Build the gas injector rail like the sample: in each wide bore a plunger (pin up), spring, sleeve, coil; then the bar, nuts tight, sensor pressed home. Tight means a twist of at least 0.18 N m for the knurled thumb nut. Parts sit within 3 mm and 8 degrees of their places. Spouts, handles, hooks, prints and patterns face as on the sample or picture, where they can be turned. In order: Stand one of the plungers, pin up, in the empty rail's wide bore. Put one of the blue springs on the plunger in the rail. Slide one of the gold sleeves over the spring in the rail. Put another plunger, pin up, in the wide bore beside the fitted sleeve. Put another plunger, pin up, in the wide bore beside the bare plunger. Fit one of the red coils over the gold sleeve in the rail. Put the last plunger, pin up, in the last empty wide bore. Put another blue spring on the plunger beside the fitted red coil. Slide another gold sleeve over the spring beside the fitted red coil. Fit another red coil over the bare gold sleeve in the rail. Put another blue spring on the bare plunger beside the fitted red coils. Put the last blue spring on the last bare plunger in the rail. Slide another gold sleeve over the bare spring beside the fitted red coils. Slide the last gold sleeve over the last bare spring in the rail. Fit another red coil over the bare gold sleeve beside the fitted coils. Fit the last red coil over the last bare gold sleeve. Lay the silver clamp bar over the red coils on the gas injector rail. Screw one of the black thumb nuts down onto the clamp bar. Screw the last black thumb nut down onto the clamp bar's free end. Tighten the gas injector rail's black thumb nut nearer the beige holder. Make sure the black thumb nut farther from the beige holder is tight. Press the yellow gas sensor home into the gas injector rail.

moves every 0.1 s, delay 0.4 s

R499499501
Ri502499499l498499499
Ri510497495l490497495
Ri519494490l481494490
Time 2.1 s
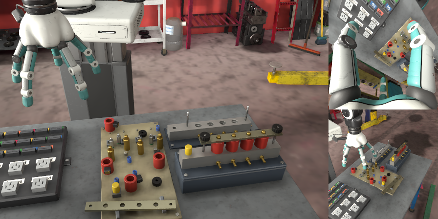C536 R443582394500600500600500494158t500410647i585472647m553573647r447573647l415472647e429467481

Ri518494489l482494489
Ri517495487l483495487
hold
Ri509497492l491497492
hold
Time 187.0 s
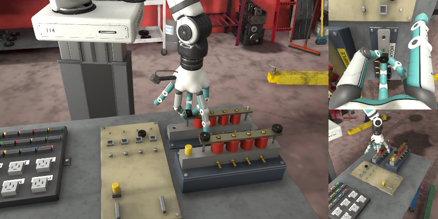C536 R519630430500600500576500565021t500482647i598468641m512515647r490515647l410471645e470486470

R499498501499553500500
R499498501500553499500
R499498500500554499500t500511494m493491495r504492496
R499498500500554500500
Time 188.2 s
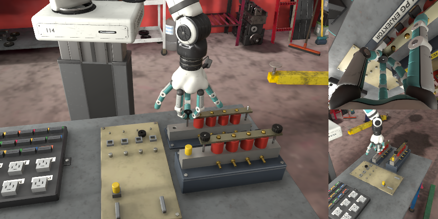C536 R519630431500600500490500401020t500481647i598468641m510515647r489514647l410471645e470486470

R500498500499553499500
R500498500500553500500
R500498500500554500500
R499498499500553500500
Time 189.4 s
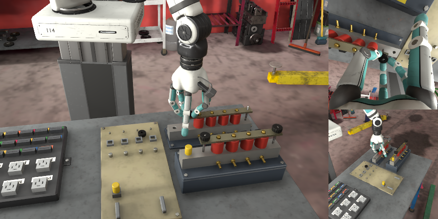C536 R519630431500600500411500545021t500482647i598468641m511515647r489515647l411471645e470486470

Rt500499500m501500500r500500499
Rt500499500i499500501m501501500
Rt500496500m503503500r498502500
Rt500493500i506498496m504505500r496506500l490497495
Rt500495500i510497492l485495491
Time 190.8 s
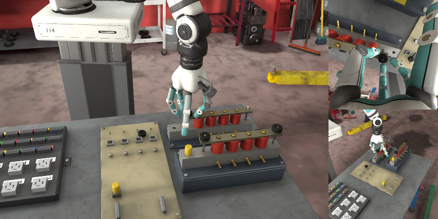C536 R519629430500600500410500544037t500474647i611464630m515521647r484522647l388463630e470486470

R495475501500489500500t500501500i501500500m500500501r501499500
R490480501500476500500t500501500m500499500r501499500
R486488500500464500500t500504499i499500502m498497499r502497499l501501501
R483495500500455500500t500501500i500500501m499499500r501499500l500500499
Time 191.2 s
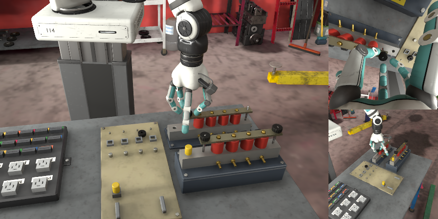C536 R519626430500600500410500543035t500475647i613463629m515520646r485521647l387463629e469485471

R481498500500451500500t500499500l499500499
R481499501500450500500t500498501
R481499501500450500500
R481499501500450500500
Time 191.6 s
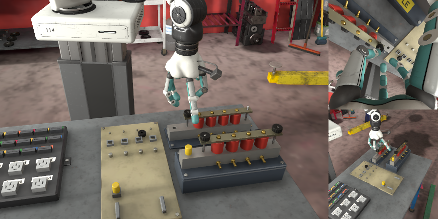C536 R514619430500600500400500504029t500478646i613463629m514519646r487518646l388464630e464480474

R481499501500450500500
R481499500500450500500
R481499500499451500500
R482499501499452500500
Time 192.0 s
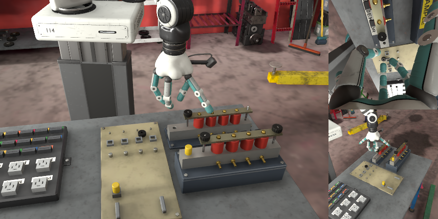C536 R507619430500600500418500443031t500476647i612464630m514519647r486519646l387463629e459477475

R481500501500452501500
R481504501500452501500
R482510500500452500500
R482518500500451500500
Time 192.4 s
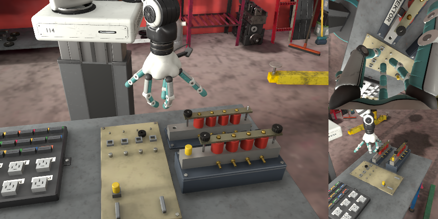C536 R500619430501600500478500403031t500476647i612464629m514519647r486519646l387463629e455475475

R481529500499450500500
R482537501499454500500
R486537501500465500500
R491530501500477501500
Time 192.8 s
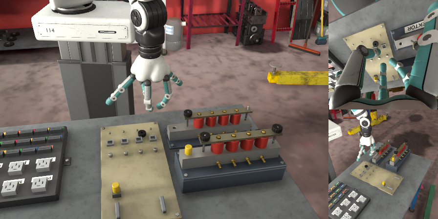C536 R491622430501600500554500416031t500476647i612464629m514519647r486519646l387463629e453475474

R495518501499488500500
R498508502
hold
R499499501500500500500
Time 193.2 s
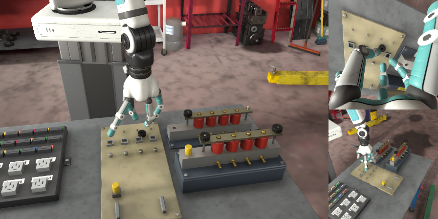C536 R485637430500600501592500461031t500476647i612464629m514519647r486519646l387463629e457481465

hold
hold
hold
hold
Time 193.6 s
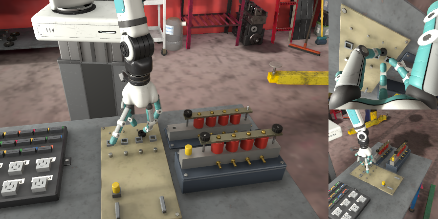C536 R484641430500600500595500467031t500476647i612464629m514519647r486519646l387463629e459485462

R499500502
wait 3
R499505501
R499510501
R499512501
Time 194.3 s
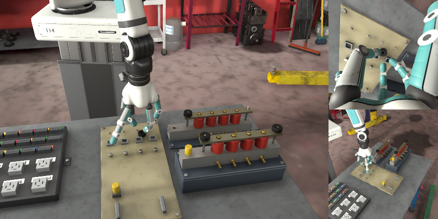C536 R484641430500600500595500467031t500476647i612464629m514519647r486519646l387463629e459485462

R499510501
R499509501
R499507501t500502500m499498500r501499500
R499505501t500505500m497496500r503496500
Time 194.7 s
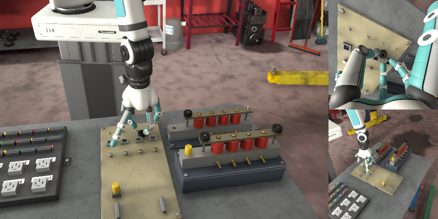C536 R484643430500600500595500467031t500476647i612464629m514519647r486519646l387463629e460486460

R499503501500501501500t500505500m497496500
Rt500505500m497496500r503496500
Rt500501500m497495500
Rt500503498m498498498r501498498l501500501
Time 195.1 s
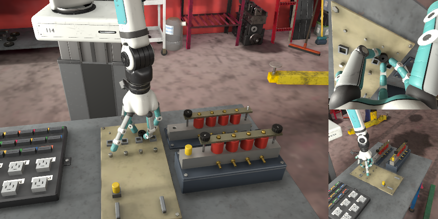C536 R484648430500600500595500467029t500478647i612464629m513518647r487518647l387463629e462489458

Rt500507496i496501503m497496497r503496497l504501504
Ri494502505l506502505
R499496501i494502505l506502505
R500492501500499500500i494502505m497496497r503496498l506502505
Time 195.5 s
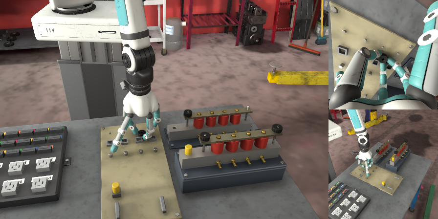C536 R484649430499600500594501467022t500480648i612464629m511515648r489515647l387463629e463490457

R503482501500496500500i494502505l506502505
R507471502500492500500i494502504l506502505
R519461503500480499500i494502504l506502504
R532457504500468500500i494502504
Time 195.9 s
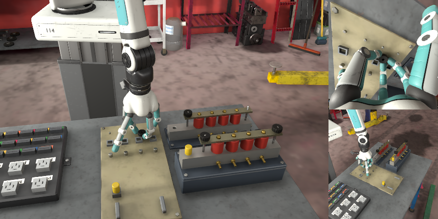C536 R484648430499600500594501467022t500482646i607465634m511515647r489515646l393465634e463490457

R543455505500457500500i493502504m497495497r504495497
R549456506500451500500t500508496i493502504m496495497r504494497l504501502
R551460506500449500500m496494497l505502503
R551467506500449500500i495502502l505502503
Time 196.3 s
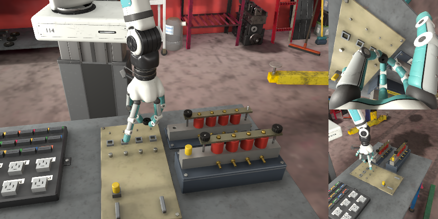C536 R490635431500600500599500488022t500482646i599468640m511515646r489515646l400468640e460483465

R551478505501448500500r505494496l505501502
R551489505501448500500
R551496505500448499500l503501501
R551499506500448499500
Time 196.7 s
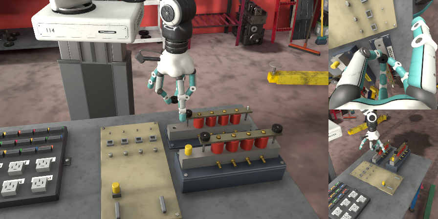C536 R511617433499600499583501556021t500482646i592470644m511515646r489515646l405469642e460477476

R550499506500448499500
R550500506500449499500
R549504506500450499500
R546510505500453500500
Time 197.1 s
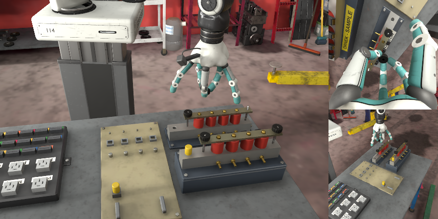C536 R531613435499600500529500596021t500482646i589471645m511515646r489515646l409470644e469481477

R536518504500462500500
R524523503500474499500
R511519502500486499500
R503511501500495499500
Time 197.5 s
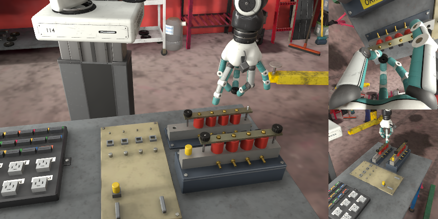C536 R555615438499600500448500585021t500482646i589471645m511515646r489515646l410471644e481491477

hold
hold
Rt500509496m495495497r503494497l501500501
hold
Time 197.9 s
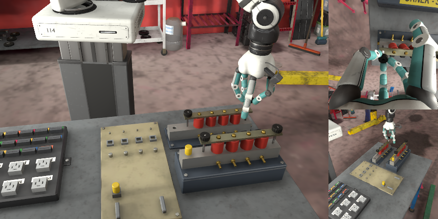C536 R565623439499600500422499563021t500482646i589471645m511515646r489515646l410471644e490501476

R499500500
R499502500
R498503500
R498504501
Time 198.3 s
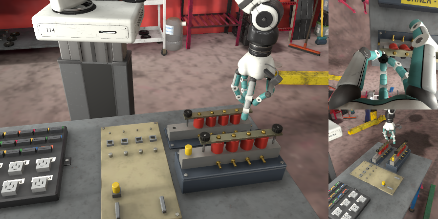C536 R565624439500600500422500563021t500482646i589471645m511515646r489515646l410471645e490502476

R498504501
R499505501
R499505501
R499505501
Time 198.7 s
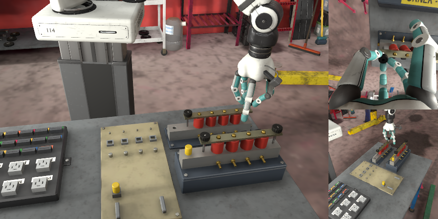C536 R565625439500600500422500563021t500482647i589471645m511515646r489515646l411471645e490502475

R499505501
R499504500r505494496
R499502500
hold
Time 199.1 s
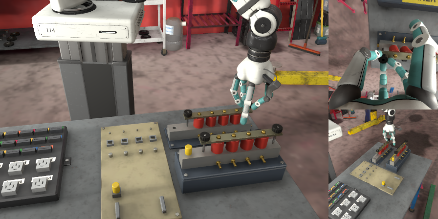C536 R565628439500600500422500563021t500482647i589471645m511515646r489515646l411471645e491503475

hold
R499502501500522500500t500509495m495492496r506492496
R499501501500544500500r506492495
R498501501500553500500m494492495
R498501501500554500500
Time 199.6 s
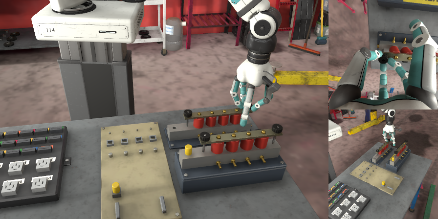C536 R565629439500600500422500563021t500483646i589471645m510516646r489515646l411471645e492504475

R499501500500554500500r505492496
R499501500500554500500
R499501501500555500500
R499501501500555500500
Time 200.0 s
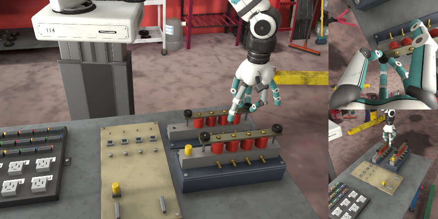C536 R565629439500600500462500593021t500483646i589471645m511515646r490515646l411471645e492504475

R499501500500554500500
R499501500500554500500
R499501501500554500500
R499501501500555500500
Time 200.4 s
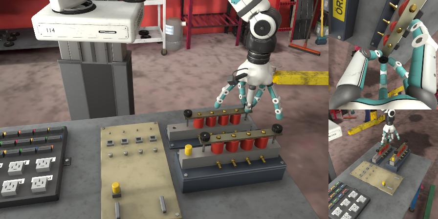C536 R565629439500600500540500592021t500483646i589471645m511515646r490515646l411471645e492505475

R499501500500555500500
R499501500500554500500t500510495m493494496
R499501500500554500500
R499501500500554499500
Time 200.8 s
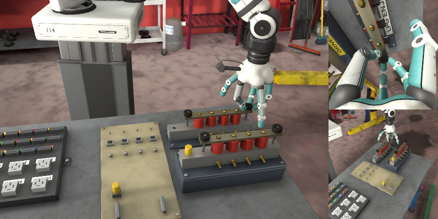C536 R565629439500600500593500536020t500482646i589471645m512514646r490515646l411471645e492505475

R499501500500554499500
R499501500500555500500
R499501500500555500500
R499501500500554500500
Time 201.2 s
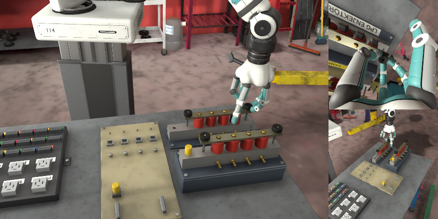C536 R565629439499600500591501459020t500482646i589471645m511515646r490515646l411471645e492505475

R499501500500554500500
R498501500500554500500
R498501500499554500500
R499501500500555500500
